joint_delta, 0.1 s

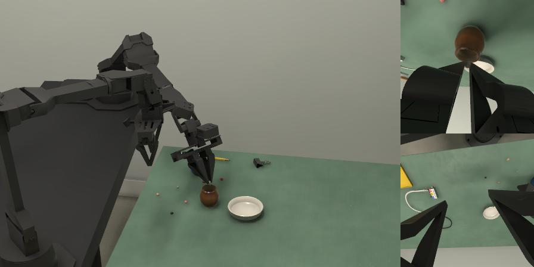R joints 43 -2 98 -4 83 39, 324 -238 229, 6 -3 -100, -7 100 -3, 66. L joints 57 53 47 -8 43 14, 451 -102 77, 40 -45 -80, 74 67 -1, 7. Camera 605 -1642 1071, -10 87 -48, 99 10 -2

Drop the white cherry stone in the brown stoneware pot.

L501505501495490503493
